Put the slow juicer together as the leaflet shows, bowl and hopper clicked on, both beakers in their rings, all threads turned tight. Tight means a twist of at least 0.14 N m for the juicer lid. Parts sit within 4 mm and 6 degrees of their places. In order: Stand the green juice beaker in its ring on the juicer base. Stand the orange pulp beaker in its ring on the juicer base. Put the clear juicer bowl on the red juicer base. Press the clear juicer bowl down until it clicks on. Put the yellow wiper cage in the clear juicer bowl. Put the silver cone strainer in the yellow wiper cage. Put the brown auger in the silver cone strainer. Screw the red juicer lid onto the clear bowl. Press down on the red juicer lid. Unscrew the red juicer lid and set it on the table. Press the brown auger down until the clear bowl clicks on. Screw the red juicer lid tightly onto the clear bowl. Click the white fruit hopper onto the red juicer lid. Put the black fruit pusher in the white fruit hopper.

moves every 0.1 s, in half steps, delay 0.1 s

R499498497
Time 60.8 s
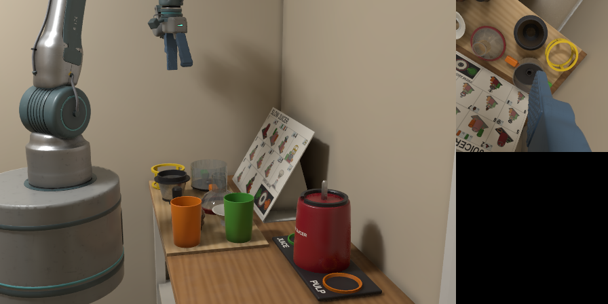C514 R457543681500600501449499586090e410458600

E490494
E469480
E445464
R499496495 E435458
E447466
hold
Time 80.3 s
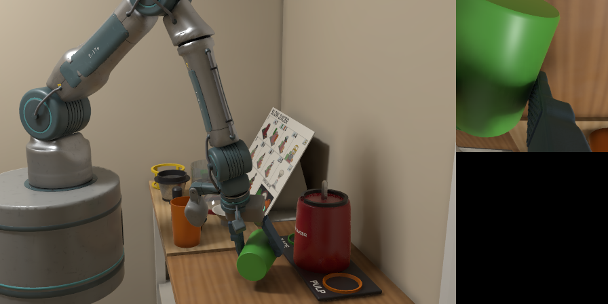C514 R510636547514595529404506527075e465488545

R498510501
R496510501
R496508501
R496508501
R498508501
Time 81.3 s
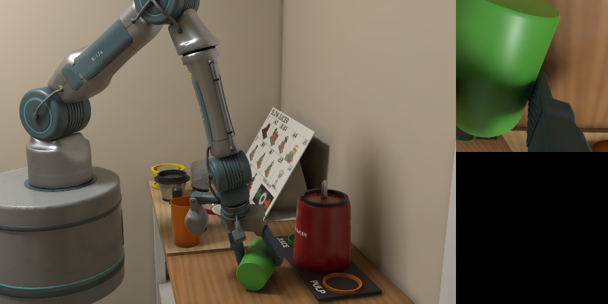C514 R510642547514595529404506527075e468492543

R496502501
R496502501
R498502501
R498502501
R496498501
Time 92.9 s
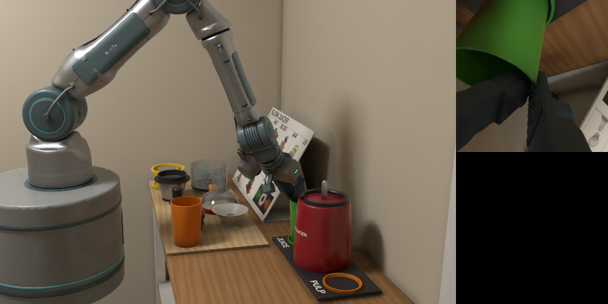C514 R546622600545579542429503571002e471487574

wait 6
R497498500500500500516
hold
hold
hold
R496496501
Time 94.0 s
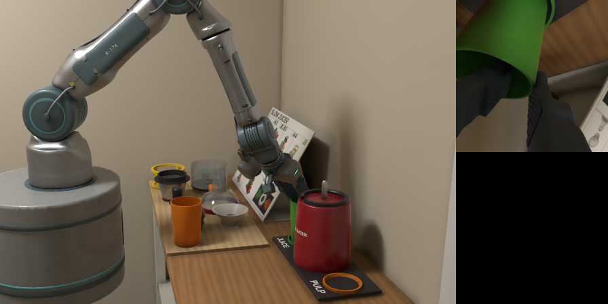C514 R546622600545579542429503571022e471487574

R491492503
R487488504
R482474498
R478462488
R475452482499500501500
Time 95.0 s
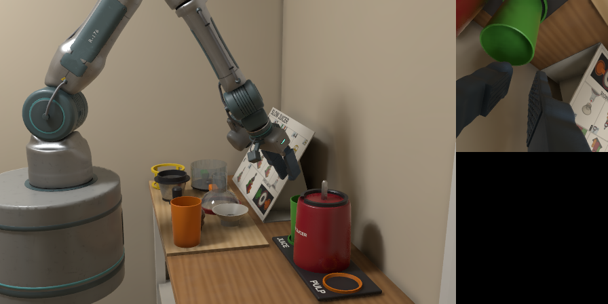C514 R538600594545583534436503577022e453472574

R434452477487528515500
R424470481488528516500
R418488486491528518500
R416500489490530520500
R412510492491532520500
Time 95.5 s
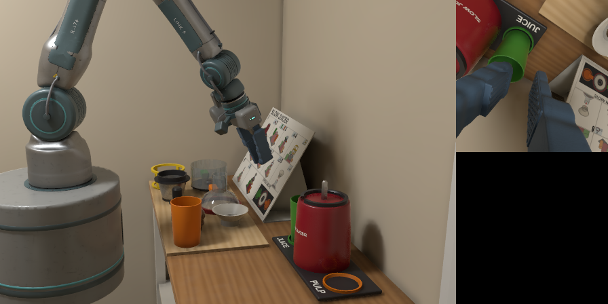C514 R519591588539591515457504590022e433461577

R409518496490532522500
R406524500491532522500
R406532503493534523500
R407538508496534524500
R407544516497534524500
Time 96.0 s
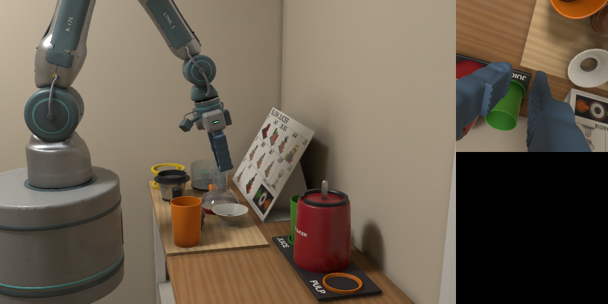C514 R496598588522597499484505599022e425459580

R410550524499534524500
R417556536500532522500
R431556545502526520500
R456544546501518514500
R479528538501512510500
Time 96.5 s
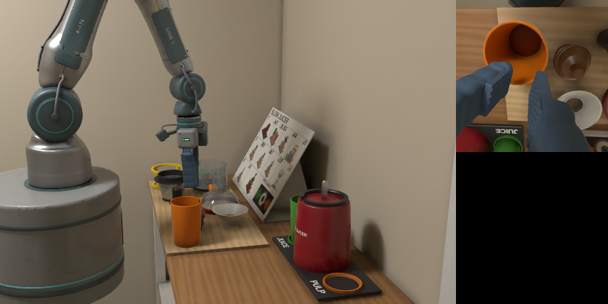C514 R476612597502600495510505599022e432462587

R492512521502506504500
R497502506
hold
hold
hold
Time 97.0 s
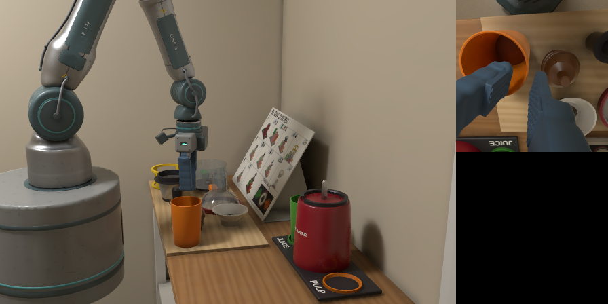C514 R474614601500600495514505599022e436464590

hold
R500500500
hold
hold
hold
R500508498
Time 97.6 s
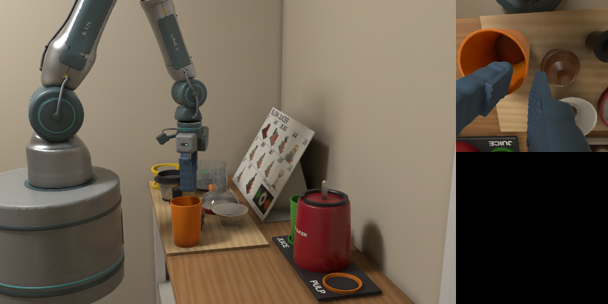C514 R475615601500600495514505599022e437464590

R500522498
R500536498
R498544498
R497538494
R495526491
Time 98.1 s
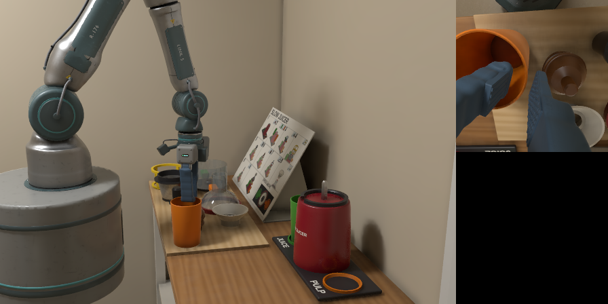C514 R475623600499600495514505599022e444468593

R495512493
hold
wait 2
R498498498500500500478
hold
hold
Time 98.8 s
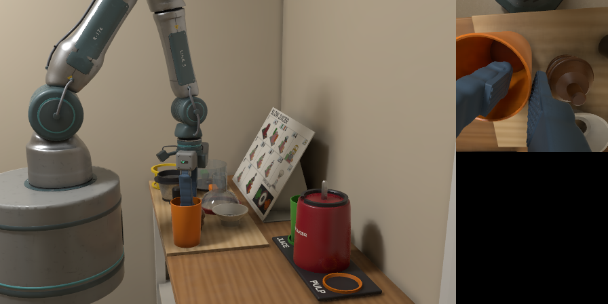C514 R475626599500600495514505599022e448470593

hold
hold
hold
R498490500
R498480500
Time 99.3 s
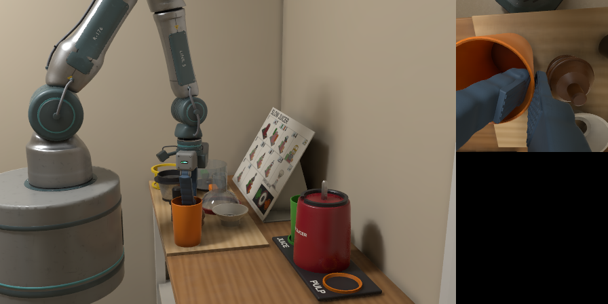C514 R475626599499600495514505599004e448470593

R502472484
R510468456
R526466430
R547464415
R558466413498494500500
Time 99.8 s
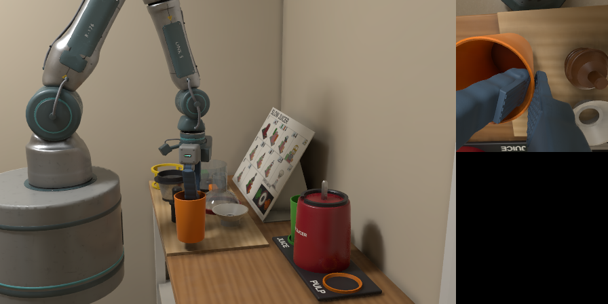C514 R479618589499600496514504599004e443466586

R563470418498482500500
R561474426498470500500
R557476435498462500500
R551480443498460498500
R547482448498460498500
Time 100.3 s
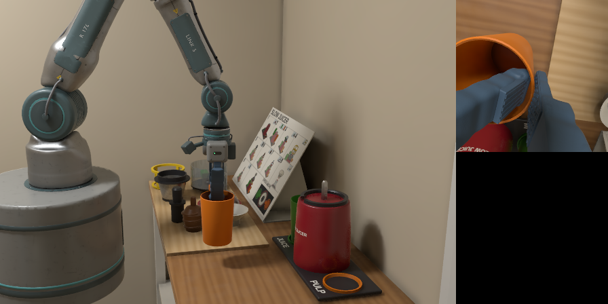C514 R495612569500600497491503600004e444466575

R544484453498460500500
R542486455498460500500
R541488457498460499500
R541488457498460499500
R540488459498460499500
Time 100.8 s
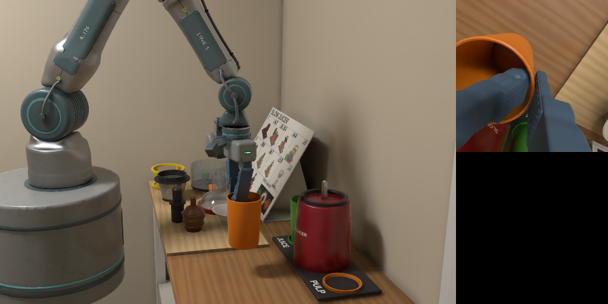C514 R507609557502600496456504590004e447468569

R539488462498460499500
R540490464500460500500
R540490463500462500500
R540492463498462499500
R541494465499460499500
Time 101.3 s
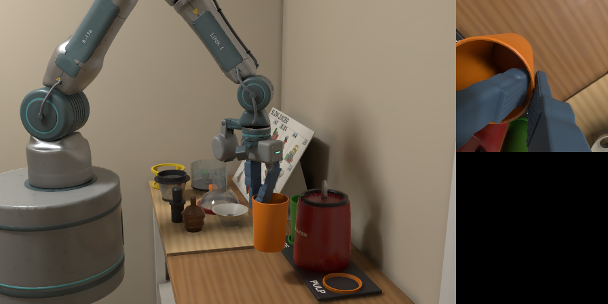C514 R518607547502600497427504568004e452472564

R542494466499460498500
R543496463500460500500
R543496463500460500500
R546498466501460497500
R547502468499460498500
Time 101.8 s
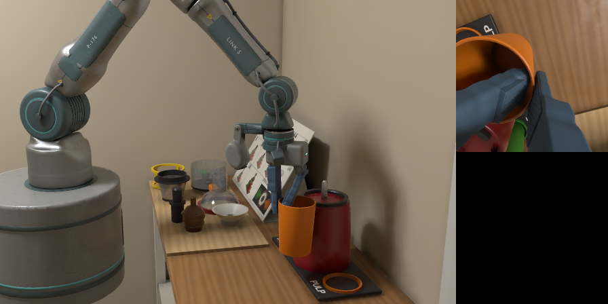C514 R530606537503600499407504537004e458478558

R550504467499462498500
R554510469499462498500
R556518472500460498500
R556528479500460498500
R553538489500464498500
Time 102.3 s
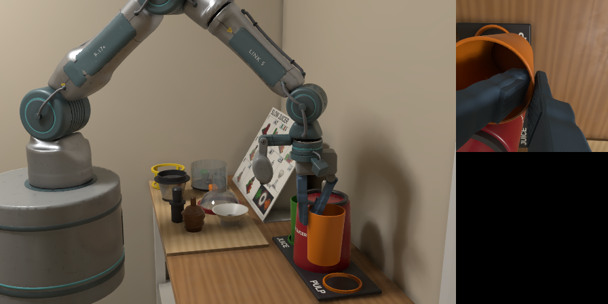C514 R545610529504600500400504501004e467487553

R546540499498470498500
R531538509498478498500
R514524512500486498500
R503508507
R498498502500498500500
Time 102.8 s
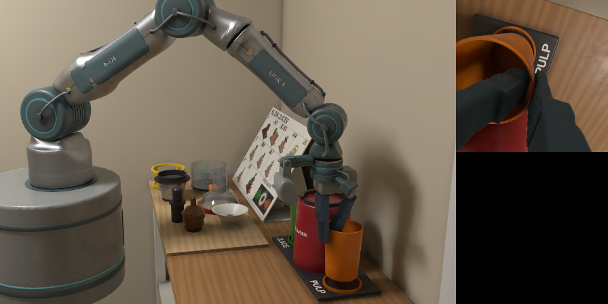C514 R554619529504600501402504480004e476498551

hold
hold
R500504502
R500512500
R500520500
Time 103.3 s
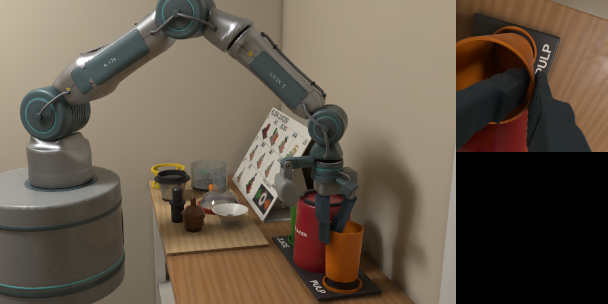C514 R554620529504600501402504479004e477499551

R498522500
R498518502
R498512502
hold
R496502501
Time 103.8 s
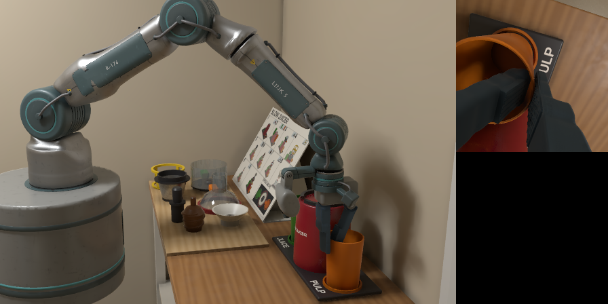C514 R555625529505600501402505480004e479502551

R496500501500500500500
hold
hold
R498496502
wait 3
R496498499500500500516
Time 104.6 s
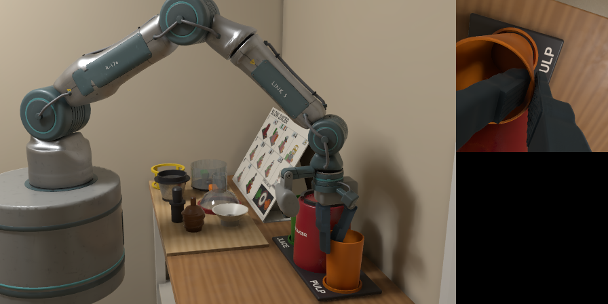C514 R555625529505600501402505480004e479502551

hold
hold
R498496502
hold
R496492501
R494486501
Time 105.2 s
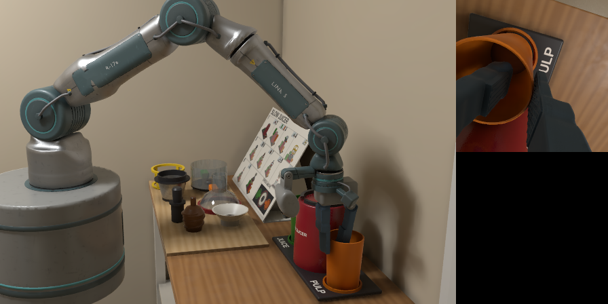C514 R555625529505600501402505480022e479502551

R492464500
R492440500
R490416508
R488402520500498500500
R477402542
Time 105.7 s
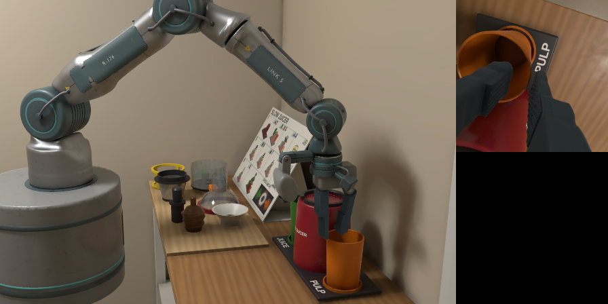C514 R553614530505600501402505480022e474496552

R464414564500498502500
R456432581500498502500
R452448590
R448464595500498502500
R447472599500496502500
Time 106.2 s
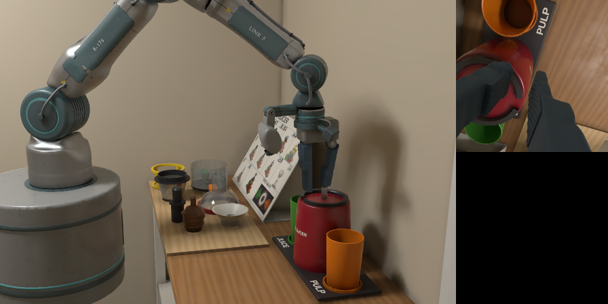C514 R545594547505600501403505478022e462480563

R446480603
R447486605502496500500
R444494604
R446498602501496502500
R445500602
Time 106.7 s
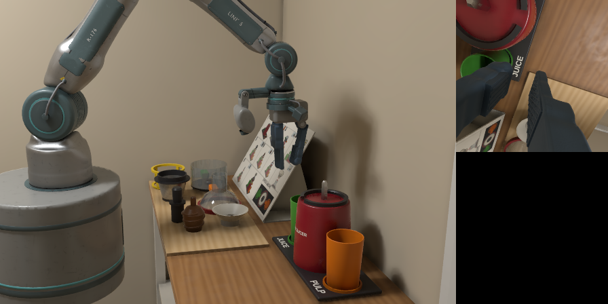C514 R531590573504600500403504475022e451470575

R447504602501496502500
R446506604
R447508604502496501500
R447510601502496501500
R446512601
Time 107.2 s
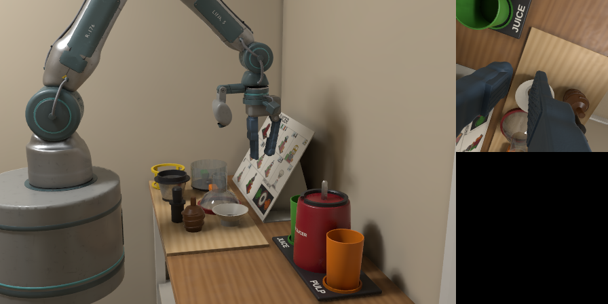C514 R518592600503600500404503472022e443467585

R447516601501496502500
R449516602
R448518601502496501500
R448520601502496501500
R447522601
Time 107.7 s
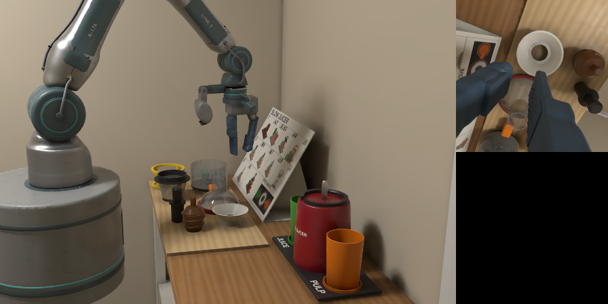C514 R504596627502600500405502469022e440466597

R448522601501498503500
R450524601502496501500
R449526601502496501500
R449526599502496501500
R448528598
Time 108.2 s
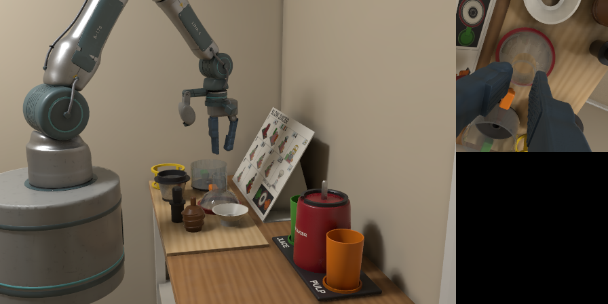C514 R491603653502600500406501467022e438470611

R450530599502498501500
R451532599501498503500
R452534597501498503500
R452536595502496501500
R453538591
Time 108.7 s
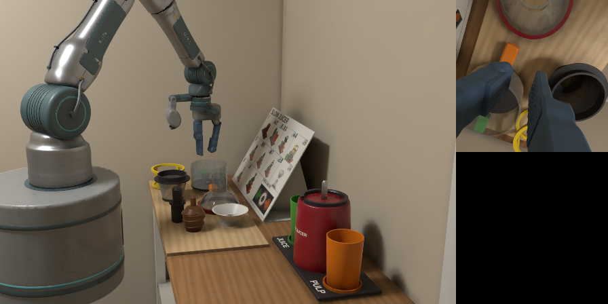C514 R477611679500600499406500465022e436478627

R456538586
R468536565
R480530541504498501500
R490518520
R498506506502500501500
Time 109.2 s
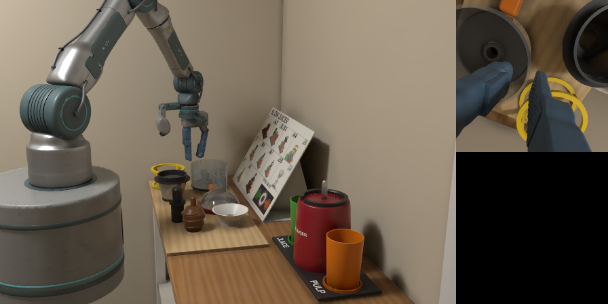C514 R468621699500600499407500463022e434488641

hold
R499498497
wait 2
R500496496
R500496494
hold
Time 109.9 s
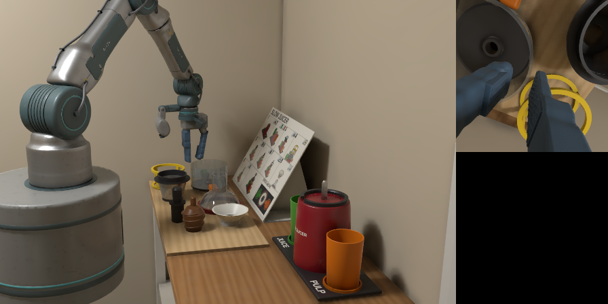C514 R467622700500600500407500463022e434489642

hold
hold
R496506494
R495520491
R497540492
R500552496
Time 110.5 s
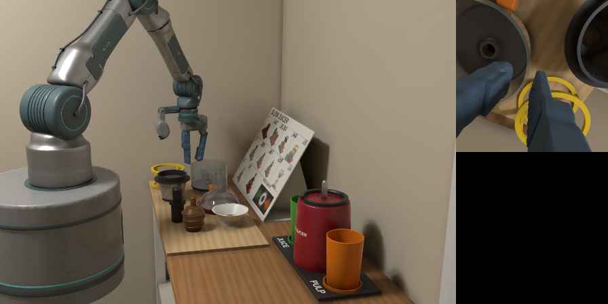C514 R467624699500600500407500463022e434489643

R503548499
R506534500
R506516500
hold
hold
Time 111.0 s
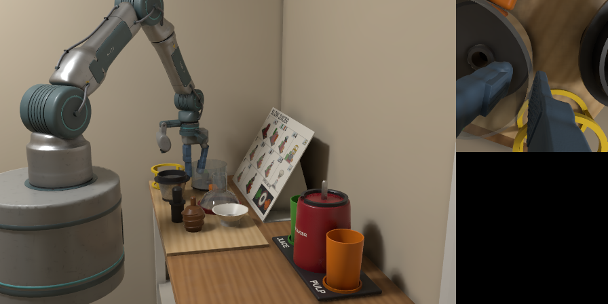C514 R468635699500600500407500463022e437496647

hold
R500496496500500500478
hold
R499498497
hold
hold
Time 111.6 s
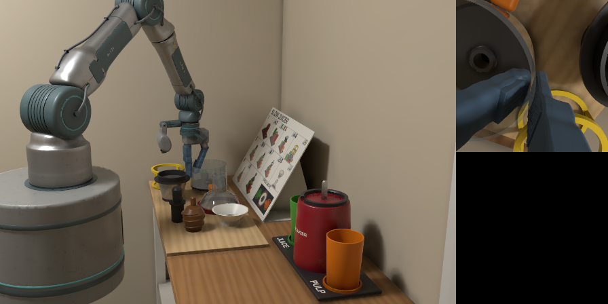C514 R468635699500600500407500463004e438496647

hold
R499490497
R499480497
R502458494
R504432491
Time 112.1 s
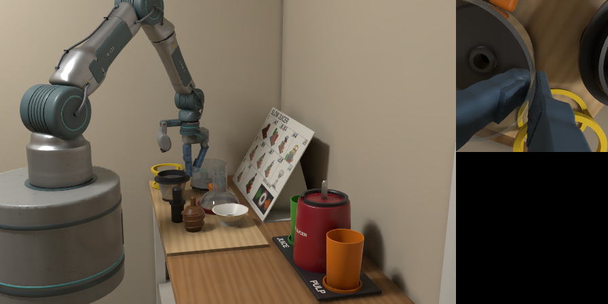C514 R468634699500600500407499463004e437495646

R508408480
R516398465
R524398449
R531406439
R534414430
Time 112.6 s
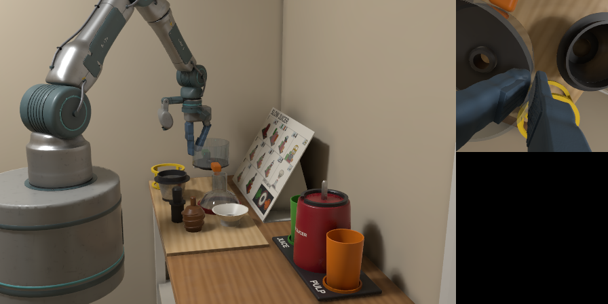C514 R471612692500600500407500463004e434481634

R537422422
R542428416500498500500
R545434413
R545440408
R547446407
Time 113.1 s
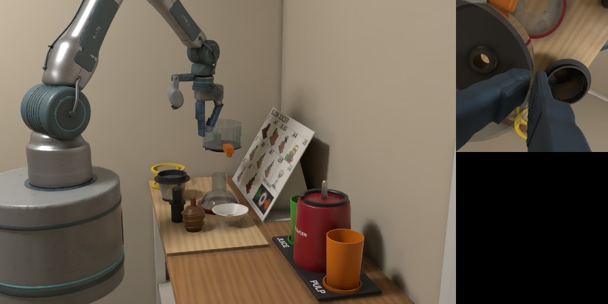C514 R482593672499600501407499462004e432469616

R547450405
R547452405
R548456403499498497500
R549460401
R550464399
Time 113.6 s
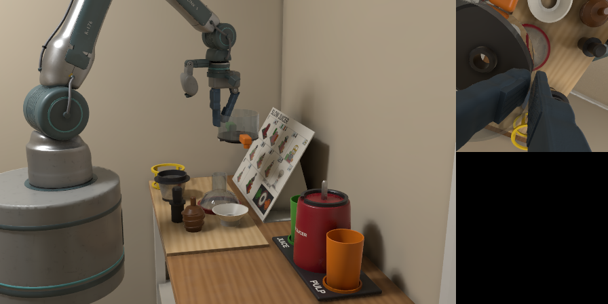C514 R494580648499600501408499462004e430463601

R550466400
R552470400
R552472400
R550476400
R551478400
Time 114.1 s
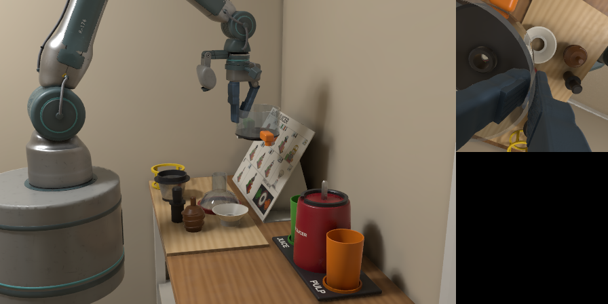C514 R507572622499600501408500461004e431461590

R551480398
R553482399498498499500
R551486398
R552492398
R552496398
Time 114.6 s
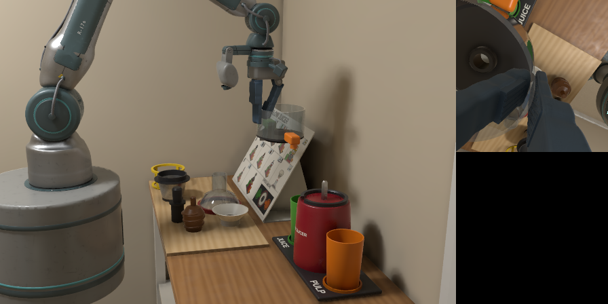C514 R521568596499600501408499460004e437463582

R552500398
R551506400
R549512401
R546524407
R543538416
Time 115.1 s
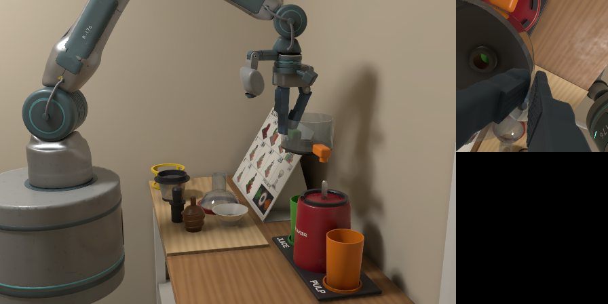C514 R535570569499600501408499460004e448468573

R531546437
R517544466499498497500
R506530487
R498512499
hold
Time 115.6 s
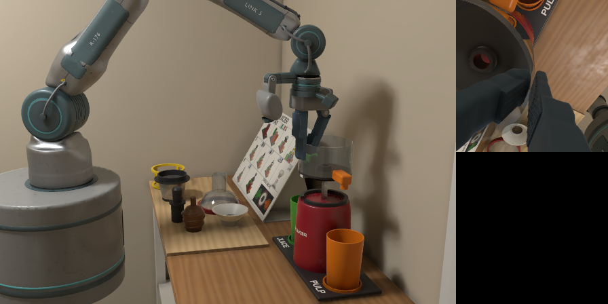C514 R543581555499600500409499459004e457475567

hold
R497496501
hold
hold
R496496505
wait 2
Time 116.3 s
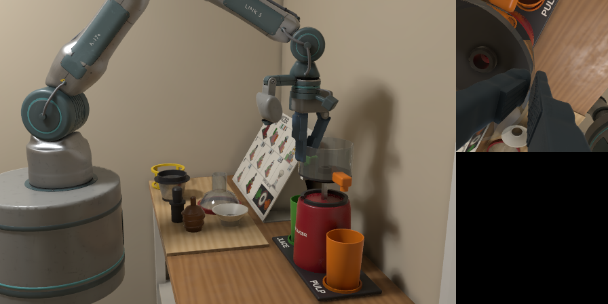C514 R543581555499600500409499459004e457475567

hold
R496496505499506497500
R497498507499512497500
R497502507
R499508504
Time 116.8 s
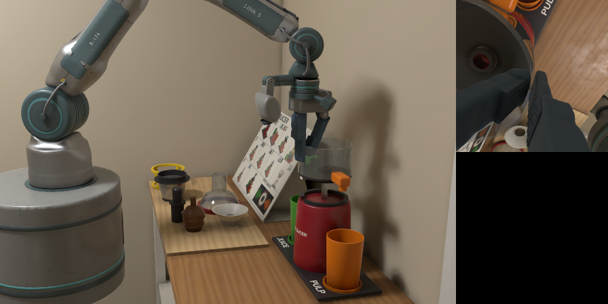C514 R542581556500600499407500463004e457475568

R497522501
R496534500
R496536500
R497532501
R497524501
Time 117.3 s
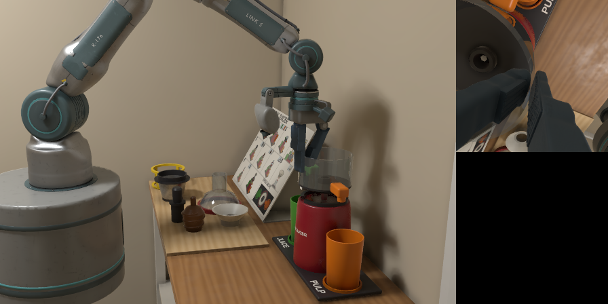C514 R542589556500600499407500464004e460477568

R497518501
R497512501
R497512501
R497514501
hold
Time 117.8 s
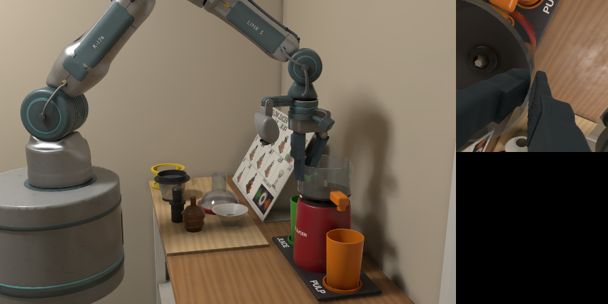C514 R542593556500600500407500464004e462479567

hold
R497496501
R497476501
R497442501
R493418502
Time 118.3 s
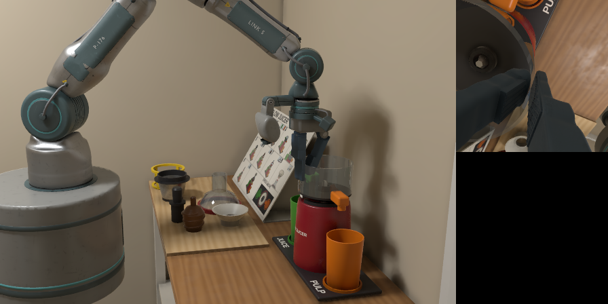C514 R543592556500600499407499464004e461479567

R493436502
R496472500
R500496500
hold
hold
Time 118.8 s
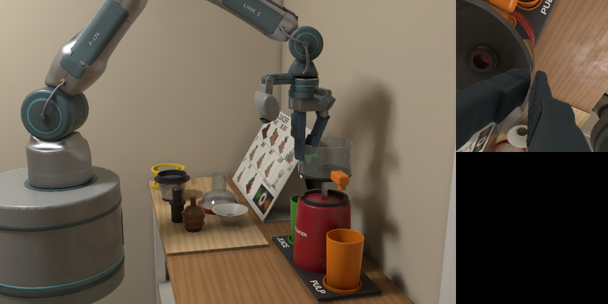C514 R542581556500600499407500464004e457475568

hold
hold
R496494500
hold
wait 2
R497502503
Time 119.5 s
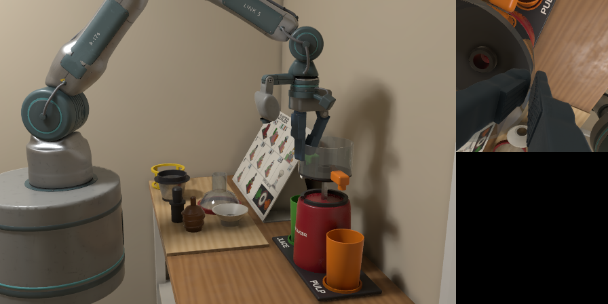C514 R542581556500600499407500464004e457475568

R497512503501502496500
R496526500
R496534500501500498500
R497536501
R497530501
